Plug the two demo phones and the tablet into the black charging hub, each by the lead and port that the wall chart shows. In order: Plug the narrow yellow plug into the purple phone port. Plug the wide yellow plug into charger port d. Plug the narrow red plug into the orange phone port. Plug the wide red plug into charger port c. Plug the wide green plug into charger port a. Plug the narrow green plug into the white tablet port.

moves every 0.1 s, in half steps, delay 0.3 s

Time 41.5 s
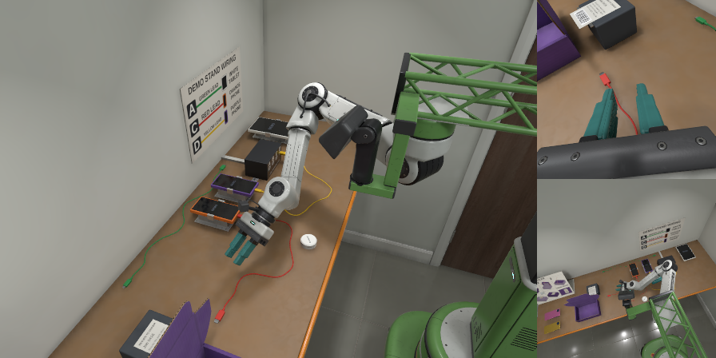C537 R468704422443559443429500571028e533630525

R492546461500468500500
R494542476498474501500
R495530486498482499500
R498516493500490500500
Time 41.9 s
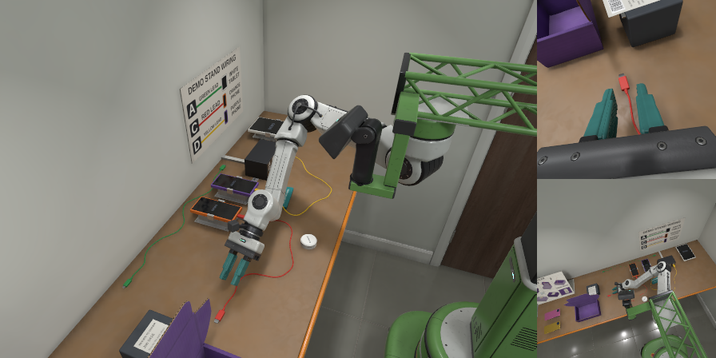C537 R466712410461559430413501549028e524638518

hold
R500502500
hold
hold
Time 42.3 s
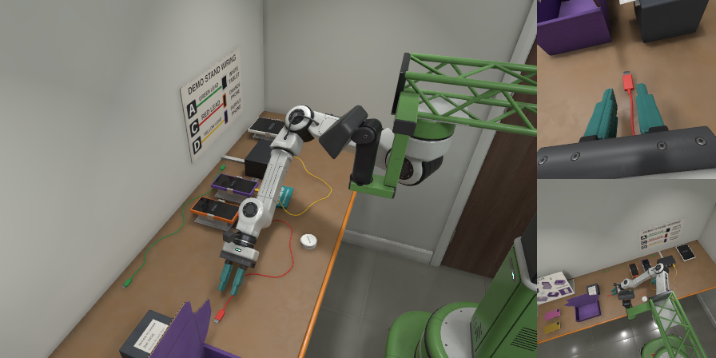C537 R465718407469559425408500539028e522645515

R495504488
R490510475
R484518460
R480524458500498500500
